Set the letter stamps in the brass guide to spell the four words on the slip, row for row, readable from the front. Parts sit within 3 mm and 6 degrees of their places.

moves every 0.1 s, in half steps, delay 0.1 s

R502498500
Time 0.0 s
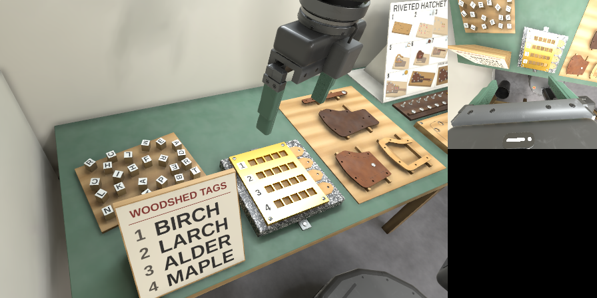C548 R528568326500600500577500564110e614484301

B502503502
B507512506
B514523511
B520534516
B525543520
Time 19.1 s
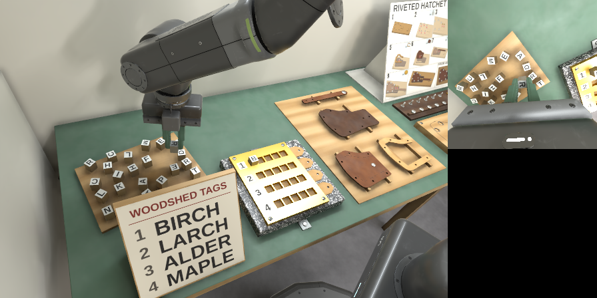C548 R484622358500600500600500508017e536503313

R596490505500402500500
R598496505500402500500
R598498505500402498500
R598500505500402498500
R596500505500402500500
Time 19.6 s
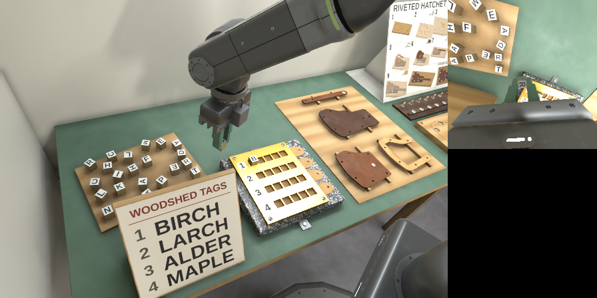C548 R510620359500600500555500584017e550493314

R596502505502402500500
R594504505502402500500
R582508504500414498500
R566510502500432498500
R540510500500458500500
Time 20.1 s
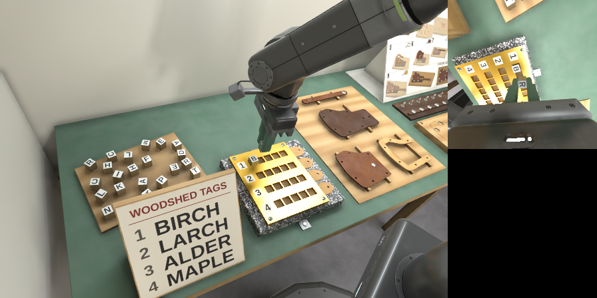C548 R533622361500600500478500598017e561487316

R518506500500482500500
hold
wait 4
R500500498
hold
hold
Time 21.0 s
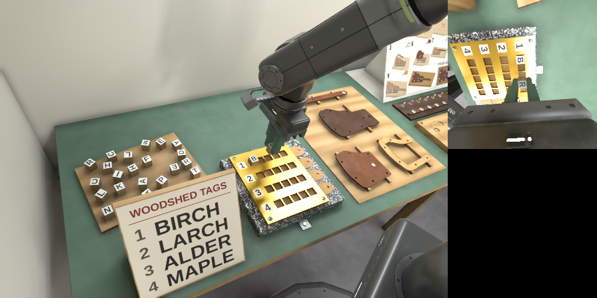C548 R538624361500600500460500592017e563487317

hold
R500512498
R500524498
R500524498
R502520498
R502516498
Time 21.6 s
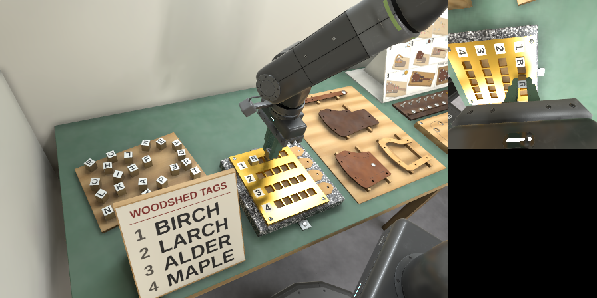C548 R538628361500600500460500592017e560489319

R500510500
R502506500
hold
R502498498
hold
R502498498500500500510
R502498498500500500509
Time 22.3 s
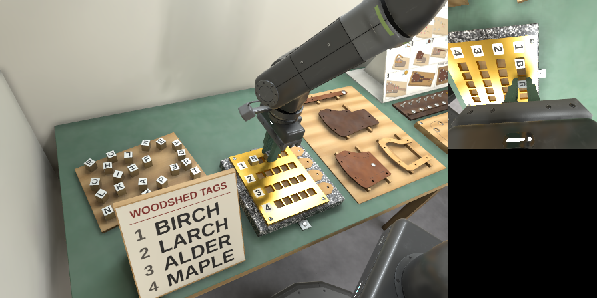C548 R538631361500600500460500592017e558491321

hold
hold
hold
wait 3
R500482498
R498466498500498500500
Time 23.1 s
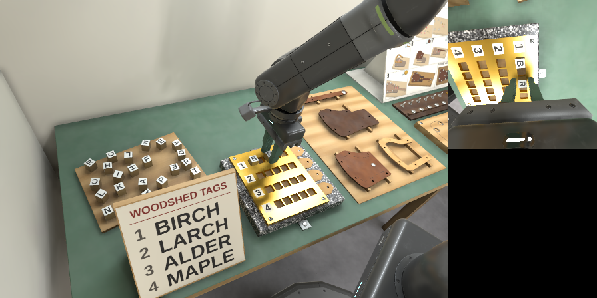C548 R538630361500600500460500592026e558491321

R484466499502490500500
R460478498502478500500
R420486497500456500500
R388490496500436500500
R368494494500426500500
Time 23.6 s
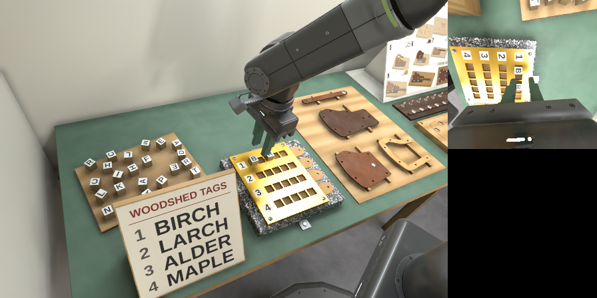C548 R528624360500600501444500583026e558489316

R362496493500422500500
R360498493500422500500
R360498495500422502500
R362498495500422502500
R362500495500422502500
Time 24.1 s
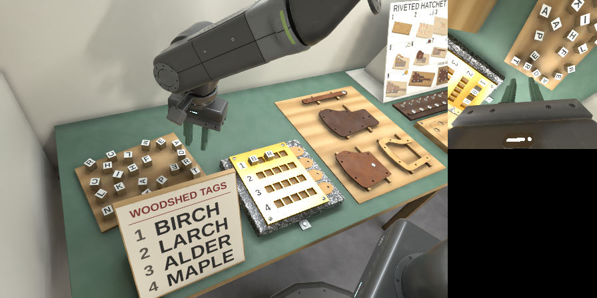C548 R490623359500600500403500524026e540500314

R360506493500422502500
R364514495500424502500
R382522495500434502500
R406528497500446502500
R446524499500468502500
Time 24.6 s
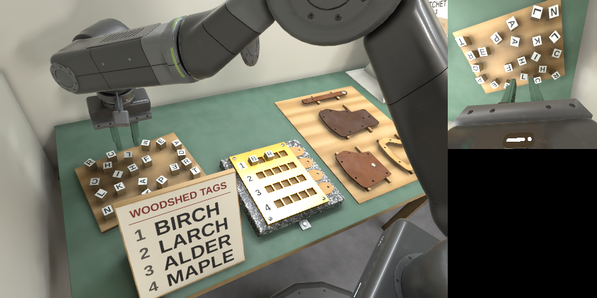C548 R453626358500600500411500455026e520520314

R480516500500488502500
R498506502500496502500
hold
hold
hold
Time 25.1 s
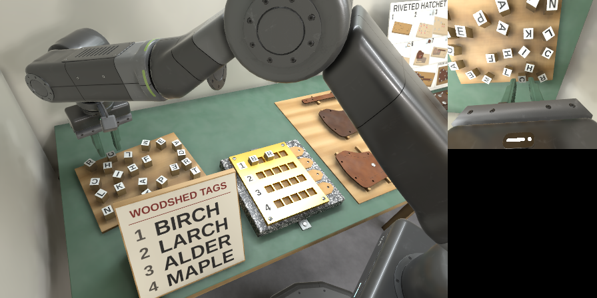C548 R446630357500600500419500441026e515527314

hold
hold
R504498500
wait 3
R502510500
R502524500
R502526500
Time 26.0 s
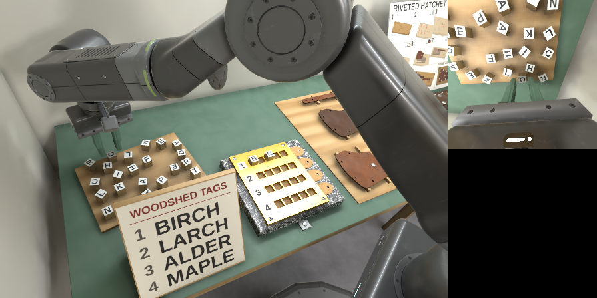C548 R446631358500600500419500442026e515528314

R502518500
R502508500
hold
hold
R502498500500500500474
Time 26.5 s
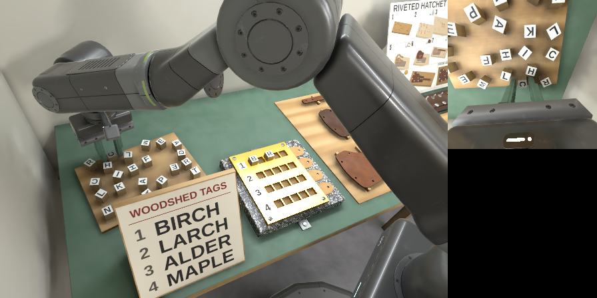C548 R446636358500600500419500442026e514530315

hold
hold
hold
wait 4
R504472500
R506446499500502500500
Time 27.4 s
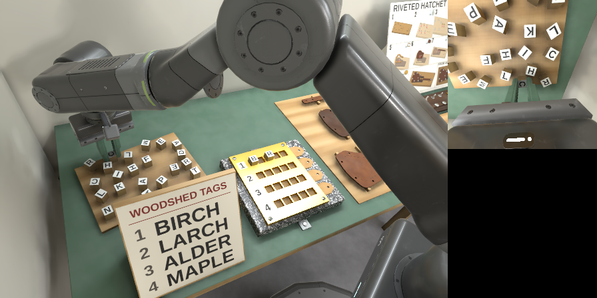C548 R446636358500600500419500442017e514530315

R518438500500508500500
R540448502500520500500
R574460505500538500500
R606470506500554500500
R624482508500562500500
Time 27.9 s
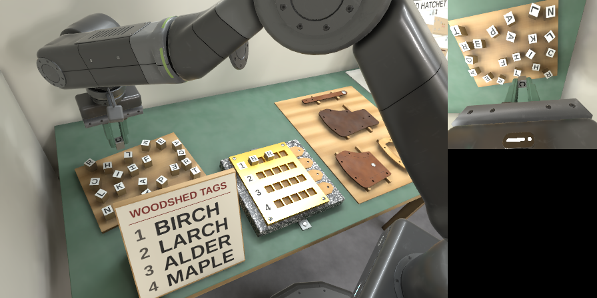C548 R454623358500600500410500456017e522517313

R628492508500566500500
R628498508500566498500
R630498506500566498500
R630498506500568500500
R630498508500568500500
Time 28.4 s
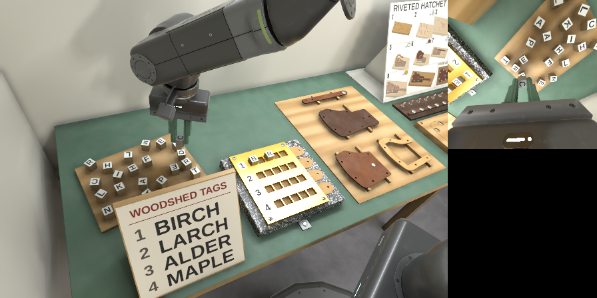C548 R489621360500600501401499516017e540499314

R628498508498566498500
R628498506498566498500
R628502506500566498500
R626504506500566498500
R610508506500558500500
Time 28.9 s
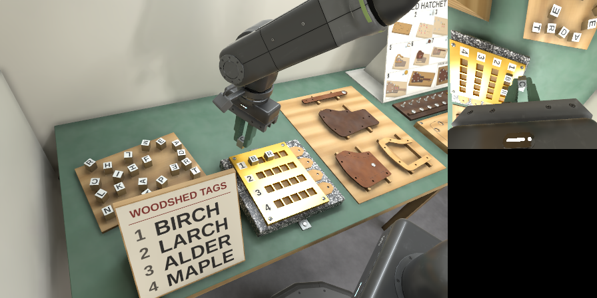C548 R524621362500600500430500572017e557489316

R588510504500546500500
R554510501500528498500
R522506500
R504504498
R500500498500500500500
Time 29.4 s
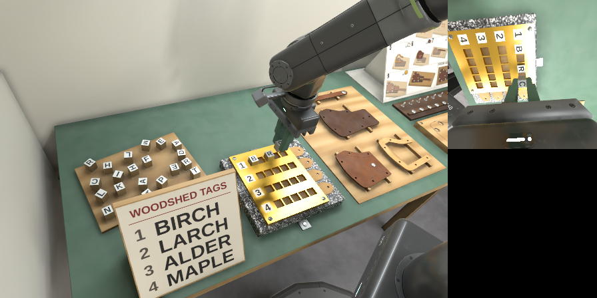C548 R543623363500600500460500592017e565487318

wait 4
R500500498
hold
hold
hold
R500512498
R500524498
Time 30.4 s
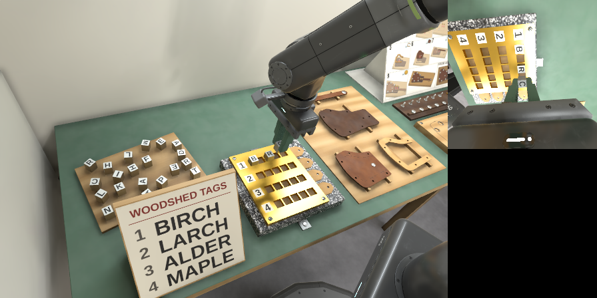C548 R543624363500600500460500592017e565487319

R500526498
R500520498
R502514498
R502510498
hold
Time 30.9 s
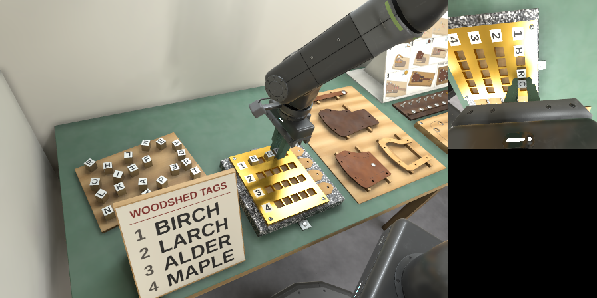C548 R543630363500600500460500592017e561490322

hold
hold
R500500500500500500510
R500500500500500500509
hold
R502498498
